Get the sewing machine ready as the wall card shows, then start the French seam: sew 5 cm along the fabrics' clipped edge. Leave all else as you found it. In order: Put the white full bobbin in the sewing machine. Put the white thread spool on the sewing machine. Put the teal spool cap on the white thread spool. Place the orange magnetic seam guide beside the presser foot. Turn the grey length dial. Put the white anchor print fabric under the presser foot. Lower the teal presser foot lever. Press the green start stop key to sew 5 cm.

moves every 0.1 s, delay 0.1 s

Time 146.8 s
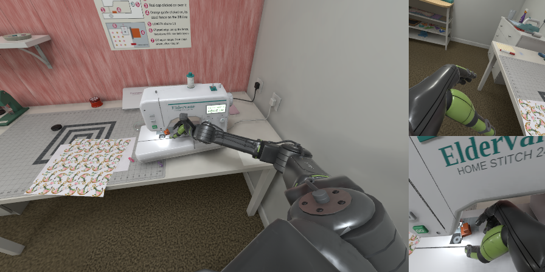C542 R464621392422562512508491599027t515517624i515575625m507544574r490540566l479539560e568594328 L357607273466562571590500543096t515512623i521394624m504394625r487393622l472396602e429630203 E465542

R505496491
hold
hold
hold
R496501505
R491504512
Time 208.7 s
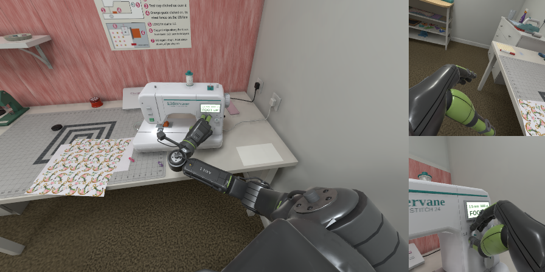C542 R496602391512528595568428513011t516535623i523557624m506564624r490543555l478542551e542619311 L356607273466562571590500543096t515512623i521394624m504394625r487393622l472396602e429630203 E465542

hold
Rt501510497i500498499m500495498
Rt500503499i500499500m500498500
Rt500499500i500501500m500501500
Rt500497500i500503500m500503500
Rt500496500i500506500m500505500
Rt500490501i500512501m500509501r500498504l500498504
Rt500488501i500512501m500505501r500499503l500499503
Rt500492501i501513502r500498507l501498506
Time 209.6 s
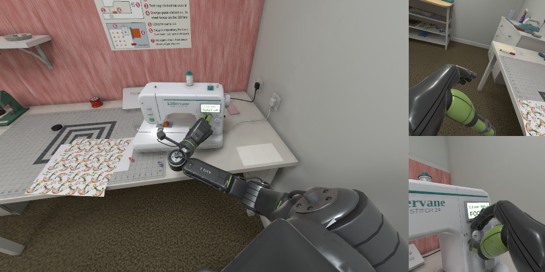C542 R496602391512528595568428513026t515527624i523563624m506572625r490542557l478541553e542619312 L357607273466562571590500543096t515512623i521394624m504394625r487393622l472396602e429630203 E465542

Rt500497500i501511501r500499504
Ri501510501l500500503
Ri501510501r500500502l500500502
Ri502509501r500500502l500500502
R501499500
R501499496i502508502r500500502
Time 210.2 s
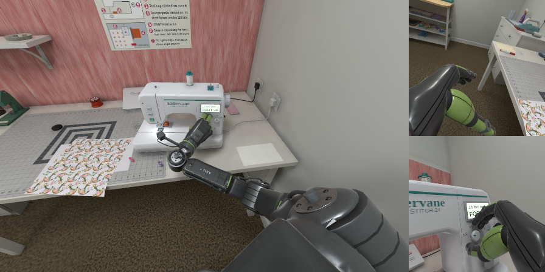C541 R496602391512528595568428513036t515521624i523572624m506572625r490540563l478540558e542619312 L357607273466562571590500543096t515512623i521394624m504394625r487393622l472396602e429630203 E465542

R501499490500500502500r500500502
R501500480500500506500i500499500
R501499472500500511500i499494499e496514479
R503498472499499514500i499493499e495515475
R507498477497498515500e498513475
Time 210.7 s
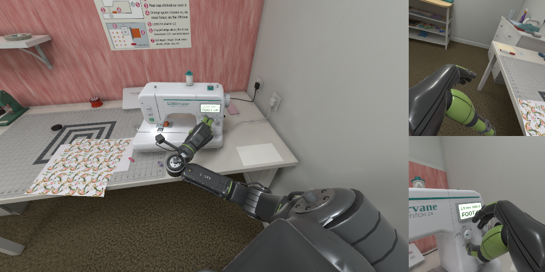C542 R496602383509529595574434513038t515521624i525577626m506572625r490540566l478540559e542622306 L357607273466562571590500543096t515512623i521394624m504394625r487393622l472396602e429630203 E465542

R514498484493497513500e504511477
R520498489490495511500e512508482
R523497493489493509500
R524497496488492507500
R525497498487492506500
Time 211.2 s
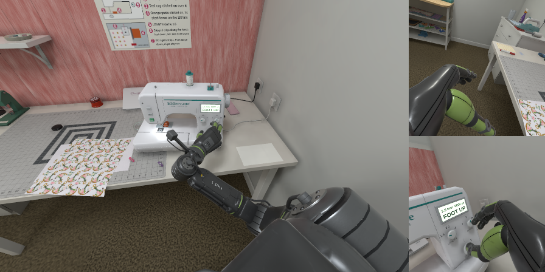C542 R504602375493543590586456527036t515521624i524573625m506572625r490540566l478540559e546627296 L356607273466562571590500543096t515512623i521394624m504394625r487393622l472396602e429630203 E465542

R525497499487492506500
R525497499487492505500
R525497498487492505500
R525498499487492505500e521495501
R525498499487492506500e521494502
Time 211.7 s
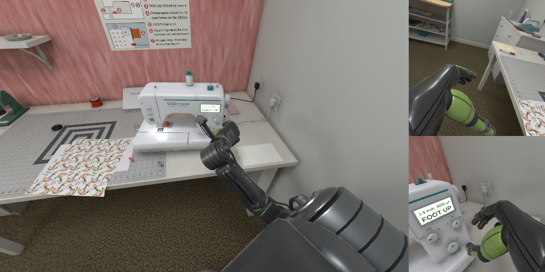C542 R517601373474562574583476550036t515521624i524573625m506572625r490540566l478540559e557626294 L356607273466562571590500543096t515512623i521394624m504394625r487393622l472396602e429630203 E465542

R524498499487492506500e518494503
R523498499488492505500
R518498499490493504500
R512498499493495503500
R506499499
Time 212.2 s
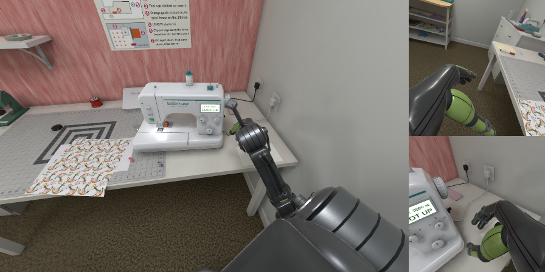C542 R528601372458573553576497565036t515521624i524573625m506572625r490540566l478540559e566623295 L356607273466562571590500543096t515512623i521394624m504394625r487393622l472396602e429630203 E465542

R502499500499500500500
R500499500
hold
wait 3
R499500500
hold
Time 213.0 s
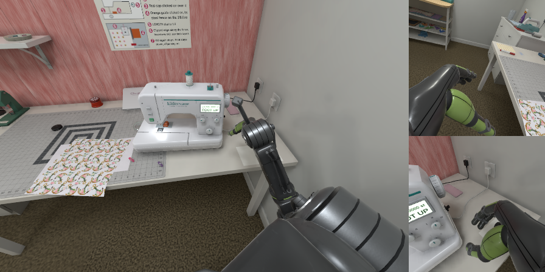C542 R530601372456574550575500566036t515521624i524573625m506572625r490540566l478540559e567623295 L356607273466562571590500543096t515512623i521394624m504394625r487393622l472396602e429630203 E465542

hold
hold
R500499499 B501502498
B506507492
B513514484
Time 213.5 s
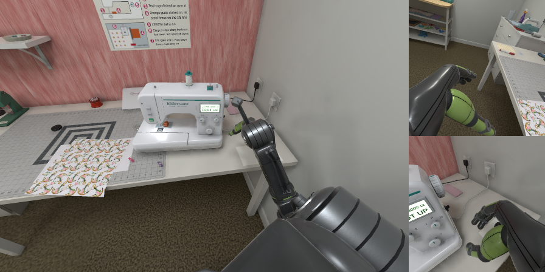C542 R530601372456574550575500566036t515521624i524573625m506572625r490540566l478540559e567623295 L356607273466562571590500543096t515512623i521394624m504394625r487393622l472396602e429630203 E465542

B519522476
B525529468
B530535461
B535540455
B539544450
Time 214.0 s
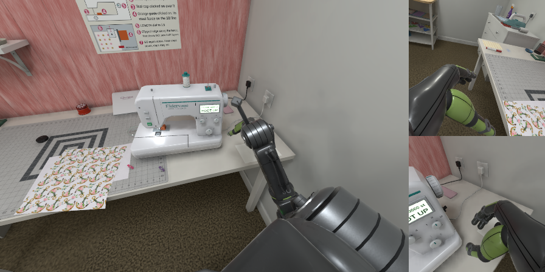C541 R529601372456574550575500566036t515521624i524573625m506572625r490540566l478540559e568623296 L356607273466562571590500543096t515512623i521394624m504394625r487393622l472396602e431630202 E465542

B542546447
B544548445
B545549444
B545549444
B544548445
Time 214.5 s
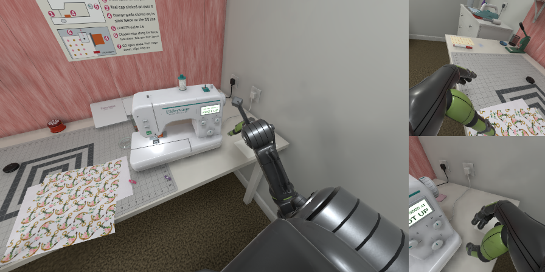C541 R530601372456574550575500566036t515521624i524573625m506572625r490540566l478540559e569623296 L356607274466562571590500543096t515512623i521394624m504394625r487393622l472396602e433630202 E465542

B541545448
B537541453
B533537458
B528532464
B522526471
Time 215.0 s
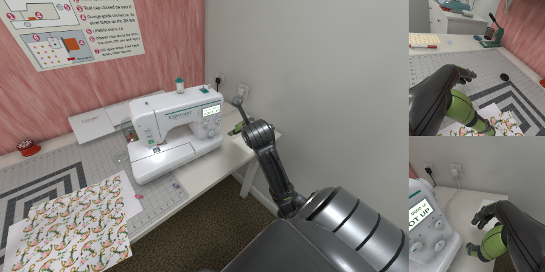C542 R530601372456574550575500566036t515521624i524573625m506572625r490540566l478540559e569623296 L357608273466562571590500543096t515512623i521394624m504394625r487393622l472396602e432630202 E465542

B516519479
B510511487
hold
hold
hold
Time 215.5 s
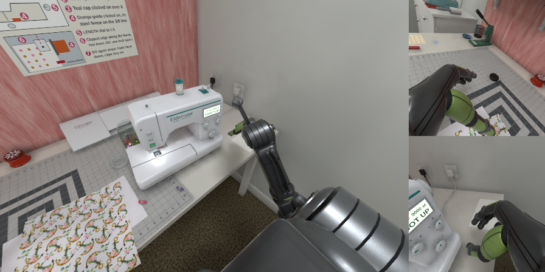C542 R530601372456574550575500566036t515521624i524573625m506572625r490540566l478540559e568623295 L357608273466562571590500543096t515512623i521394624m504394625r487393622l472396602e430630203 E465542

hold
hold
hold
hold
hold
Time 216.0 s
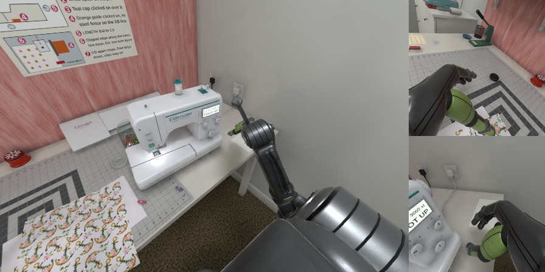C542 R530601372456574550575500566036t515521624i524573625m506572625r490540566l478540559e567623295 L356607273466562571590500543096t515512623i521394624m504394625r487393622l472396602e429630203 E465542

E503501
E520506
E550513
E584522
E610528
E621531
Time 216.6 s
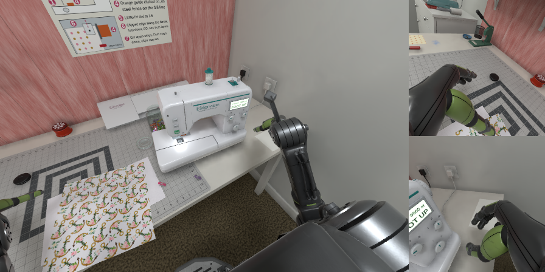C545 R562600362469574559588500547036t515521624i524573625m506572625r490540566l478540559e581622278 L371606306484562577598500520096t515512623i521394624m504394625r487393622l472396602e424629221 E478545

E614530
E590524
E555515
hold
hold
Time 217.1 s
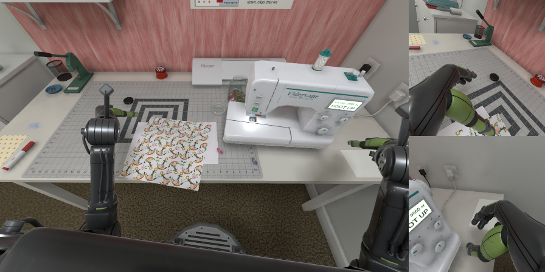C553 R618597316501574567600500498036t515521624i524573625m506572625r490540566l478540559e593619235 L424604361523562575596500470096t515512623i521394624m504394625r487393622l472396602e429626260 E507553

hold
hold
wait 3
Lt517491502i501493497m500497500
Lt548461497i502480490m500484497r499493498l499498499
Lt560431479i504471482m500471491r498479491l496494496
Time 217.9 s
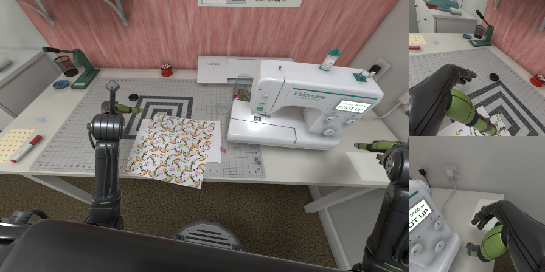C553 R620597314503574567600500496036t515521624i524573625m506572625r490540566l478540559e593619233 L426604363525562575595500469096t524508624i521392623m504392625r487393622l472396602e430626262 E508553

Lt539411459i505469476m500462481r496474486l492488490
Lt500419455m500470481r496472481l490486487
Lt482449469m501484488l492487486
Lt480476486i501496495r499494495l495493492
Lt490493497i500505504m500503502r500502501l498497496
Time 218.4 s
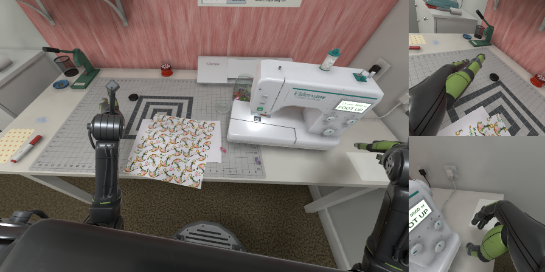C553 R620597314503574567600500496036t515521624i524573625m506572625r490540566l478540559e593619233 L426603363525562575595500469032t564402577i526361602m504349605r483358601l462382591e430626262 E508553

Lt499499500i498527512m500521512r501513509
Lt503504503i497548507m500546514r502533512l502514507
Lt502504504i497550496m500556504r503549506l505535508
Li499531490m500544494r503547496l507545500
Lt503503502r502528493
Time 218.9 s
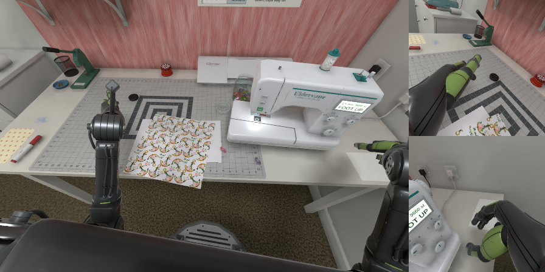C553 R620597314503574567600500496036t515521624i524573625m506572625r490540566l478540559e593619233 L426604363525562575595500469000t561402579i523413609m504402617r486402614l465407600e430626262 E508553

Li500503498l502514494
Li500501499m500502499r500504497l500505497
L501500500r500502498l500503498
L506501502500503502500
L514502505501507504500
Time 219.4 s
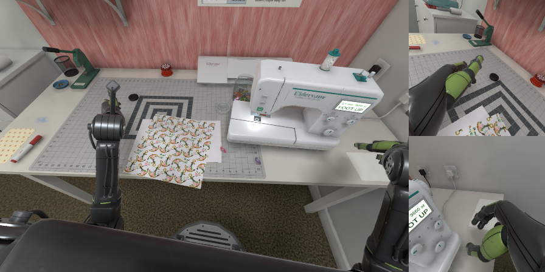C553 R620597314503574567600500496036t515521624i524573625m506572625r490540566l478540559e593619233 L427604363525562575595500468000t564404580i523420605m504415611r487422606l468431592e430626262 E508553

L523503508501510506500
L530505511501513507500
L533506512502515508500
L534505512502515508500e492497503
L533505512502515508500e492497506
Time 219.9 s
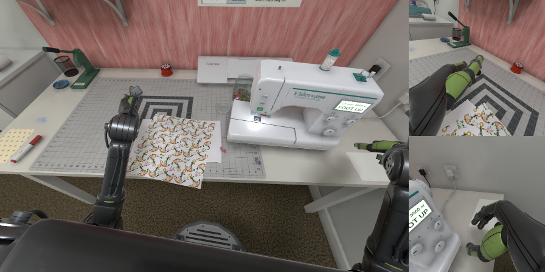C553 R620597314503574567600500496036t515521624i524573625m506572625r490540566l478540559e593619233 L442607368533564569584513447000t564404580i523420605m504416611r487422606l468431591e429626262 E508553

L533505512502515508500e494497508
L533506512502515508500
L533505512502515508500
L533505511502515508500
L533505512502515508500
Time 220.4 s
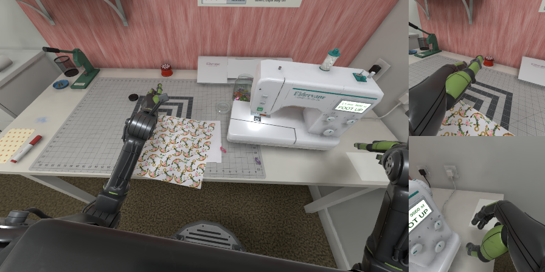C553 R620597314503574567600500496036t515521624i524573625m506572625r490540566l478540559e593619233 L461610375541568561562527427000t564404580i523420605m505416611r487422606l468431591e426624267 E508553

L533505512502515509500
L534505512502515508500
L534505512502515508500
L533505512502515508500
L533505512502515508500e499488524
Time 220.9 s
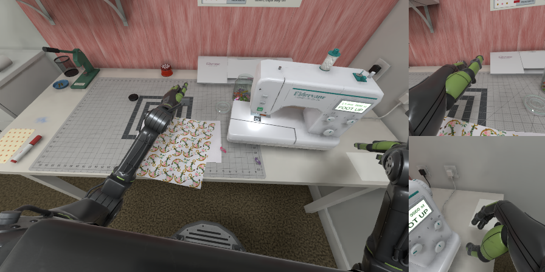C553 R620597314503574567600500496036t515521624i524573625m506572625r490540566l478540559e593619233 L480614382545573551534538414000t564404580i523420605m505416611r487422606l468431591e426620277 E508553

L533505511501515508500
L533504511501515508500
L533504512502515508500
L534504512502515508500
L534504512502515508500
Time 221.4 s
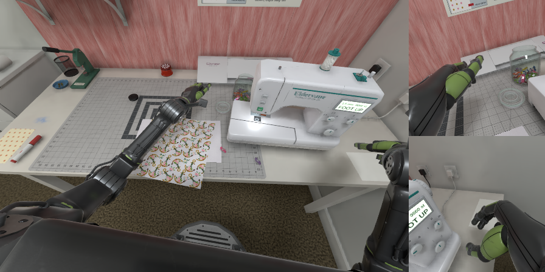C553 R619597314503574567600500496036t515521624i524573625m506572625r490540566l478540559e593619233 L499617388546580539501544410000t564404580i523420605m504416611r487422606l468431591e428613291 E508553

L534504512502515508500
L534504512502514508500
L535504511502514508500
L533504511502515508500
L526503509501512506500
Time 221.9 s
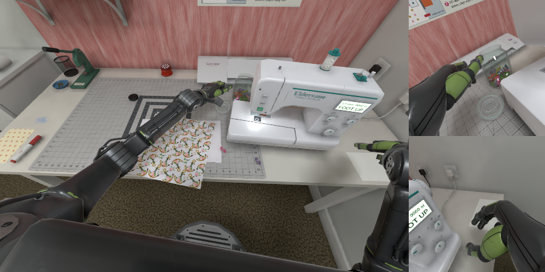C553 R619597314503574567600500496036t515521624i524573625m506572625r490540566l478540559e593619233 L518621395542586529469544416000t564404580i523420605m505416611r487422606l468431591e436601305 E508553

L518501506501508504500
L509499502501504502500
L502498500
hold
hold
hold
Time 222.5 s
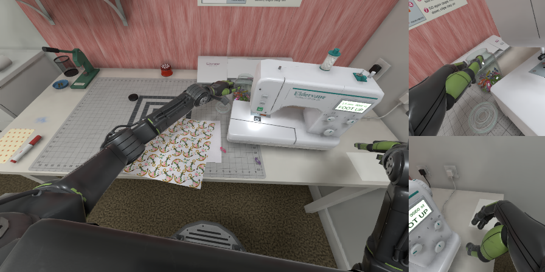C553 R619597314503574567600500496036t515521624i524573625m506572625r490540566l478540559e593619232 L525621397540588526458543420000t564404580i523420605m505416611r487422606l468431591e442594311 E508553

hold
hold
L499498498
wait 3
L504501499
L510503498
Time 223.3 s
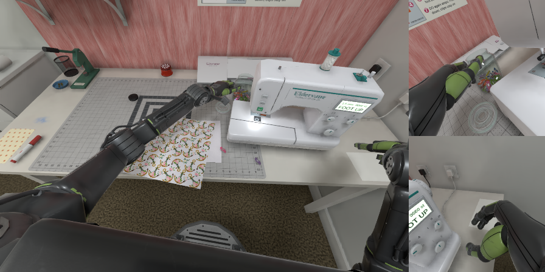C553 R619597314503574567600500496036t515521624i524573625m506572625r490540566l478540559e593619232 L525621397540588526458543420000t564404580i523420605m505416611r487422606l468431591e442594311 E508553

L517505496499499499500
L521508496
L519511496
L514513496
L508515497
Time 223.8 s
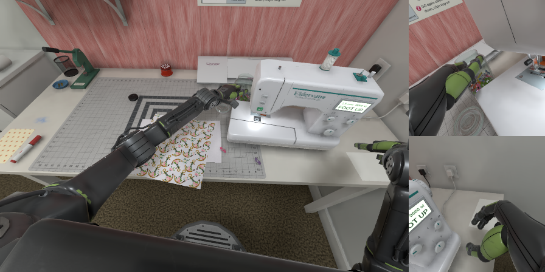C553 R619597314503574567600500496036t515521624i524573625m506572625r490540566l478540559e593619232 L534626396540588526459542419000t564404580i523420605m505416611r487422606l468431591e450595310 E508553

L503514497
L499509494
L498503491
L498500490
L498499489
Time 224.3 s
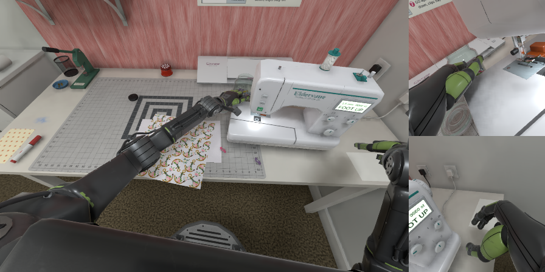C553 R619597314503574567600500496036t515521624i524573625m506572625r490540566l478540559e593619232 L536632394540588526459542419000t564404580i523418605m505416611r487422606l468431591e453598308 E508553

L498498488i500505499e493505497
L498498487i501509498e493505497
L499498486i501510498e494506495
L500498487i501511498
L500499487i501510498
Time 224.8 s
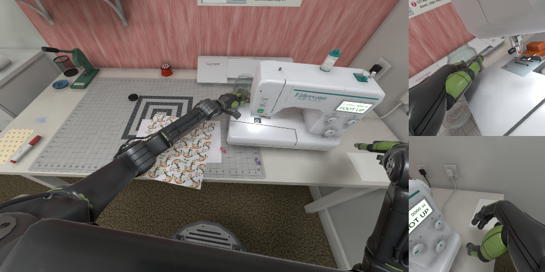C553 R619597314503574567600500496036t515521624i524573625m506572625r490540566l478540559e593619232 L535632389540588526460542419000t564404580i522415606m505416611r487422606l468431591e449601305 E508553

L501499487i501510497
L501499486500501500500
L501499486i502508498
L502499488i502507498
L503498490
